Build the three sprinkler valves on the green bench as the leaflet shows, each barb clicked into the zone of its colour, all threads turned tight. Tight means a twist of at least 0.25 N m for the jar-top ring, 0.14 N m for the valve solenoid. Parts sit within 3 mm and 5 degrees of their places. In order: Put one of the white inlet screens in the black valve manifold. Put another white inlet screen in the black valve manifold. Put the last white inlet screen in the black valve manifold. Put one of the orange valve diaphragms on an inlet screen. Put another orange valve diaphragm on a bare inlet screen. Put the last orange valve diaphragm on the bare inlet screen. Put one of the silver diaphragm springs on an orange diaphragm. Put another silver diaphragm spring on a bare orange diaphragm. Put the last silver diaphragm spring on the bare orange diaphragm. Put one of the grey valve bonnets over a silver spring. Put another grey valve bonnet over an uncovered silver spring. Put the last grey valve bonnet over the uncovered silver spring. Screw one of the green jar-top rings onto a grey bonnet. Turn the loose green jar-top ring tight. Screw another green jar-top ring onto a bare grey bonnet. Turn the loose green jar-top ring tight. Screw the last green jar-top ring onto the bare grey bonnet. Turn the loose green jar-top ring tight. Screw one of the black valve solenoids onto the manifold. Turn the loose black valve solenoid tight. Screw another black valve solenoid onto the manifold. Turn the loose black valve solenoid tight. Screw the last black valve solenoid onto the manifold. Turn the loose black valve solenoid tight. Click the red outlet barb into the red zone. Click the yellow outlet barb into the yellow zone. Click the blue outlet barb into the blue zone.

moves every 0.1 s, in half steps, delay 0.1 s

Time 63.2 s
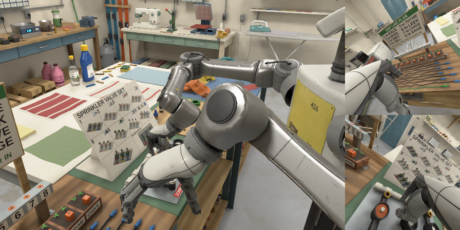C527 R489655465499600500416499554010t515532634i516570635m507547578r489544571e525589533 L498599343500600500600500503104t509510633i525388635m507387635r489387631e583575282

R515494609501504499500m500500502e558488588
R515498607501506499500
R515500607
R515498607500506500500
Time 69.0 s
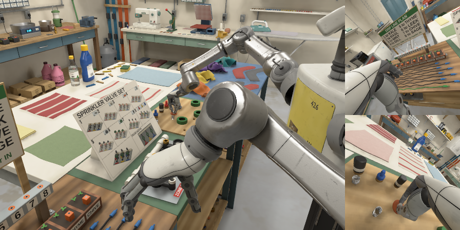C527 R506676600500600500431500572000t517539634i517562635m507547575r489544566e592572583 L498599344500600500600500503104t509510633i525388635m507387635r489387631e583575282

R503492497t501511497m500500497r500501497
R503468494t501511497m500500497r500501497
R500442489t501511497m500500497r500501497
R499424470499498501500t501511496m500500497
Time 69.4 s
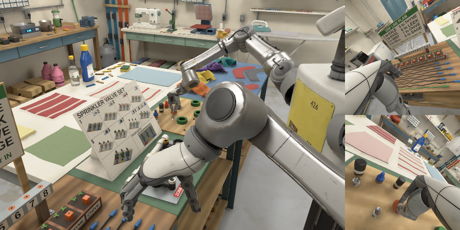C527 R505670599500600500431500572000t517539634i517562635m507547571r489545562e595569583 L498599344500600500600500503104t509510633i525388635m507387635r489387631e583575282

R499420446500496500500t501511496m500501497r500501498
R498434422500496500500t501511496r500501499
R496456405500494500500t501511497
R494476398500494500500t501511497
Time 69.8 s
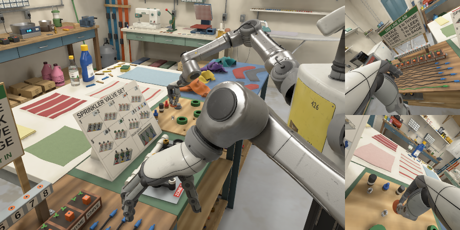C527 R505657587499600500429499570000t517539634i517562635m507548568r489546560e598564582 L498599344500600500600500503104t509510633i525388635m507387635r489387631e583575282

R494490395499494499500t501511497
R495496392499494499500t501511496
R496498391499494499500t501511496
R496498394500492500500t501511496
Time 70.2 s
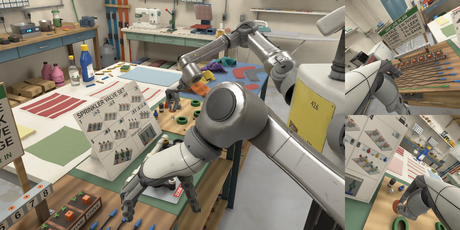C527 R503655564499600500426499567000t517539634i517562635m507548568r489546560e594565582 L498599344500600500600500503104t509510633i525388635m507387635r489387631e583575282

R496498394500492500500t501511497e444520490
R496498394499494499500t500511497
R495500392499494499500t500511497
R496500394500494500500t501511496
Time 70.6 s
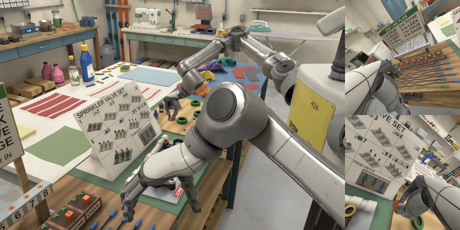C527 R502655537499600500422499563000t517539634i517562635m507548568r489546560e579571579 L498599344500600500600500503104t509510633i525388635m507387635r489387631e583575282

R496498394500492500500t501511496
R497498395499492499500t500511496
R494498395499494499500t500511497
R494500395501494499500t500511497e408532446
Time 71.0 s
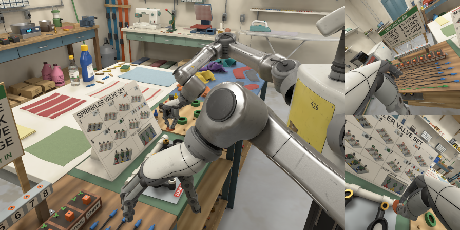C527 R501655517499600500419500559000t517539634i517562635m507548568r489546560e567577575 L498599344500600500600500503104t509510633i525388635m507387635r489387631e583575282

R496500394500494500500t500511497e410528439
R496502394500492500500t500511496
R496506399500492500500t500511496
R497514415500494500500t500511496
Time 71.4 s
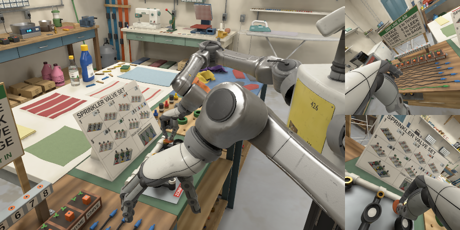C527 R499656493500600500416500555000t517539634i517562635m507548568r489546560e548583562 L498599344500600500600500503104t509510633i525388635m506387635r489387631e583575282

R499522432t500511497
R501530460t500511497
R502534484499498501500t500511497
R501522499t500511496
